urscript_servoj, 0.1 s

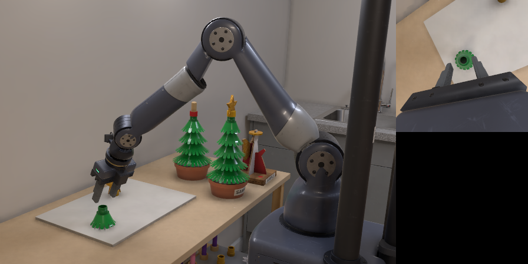R joints -23 46 84 -29 30 -124, 599 169 102, 44 -8 -90, -18 -98 0, 48. Torso joints 566. Base. Camera -239 1067 588, 50 -83 -24, -85 -52 3
servoj([-0.3989, 0.8107, 1.4691, -0.5059, 0.5239, -2.1587])
rq_move(144)
set_torso([0.566])
set_base([0.000, 0.000, 0.0000])

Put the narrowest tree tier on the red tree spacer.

servoj([-0.3955, 0.8302, 1.4626, -0.5153, 0.5115, -2.1506])
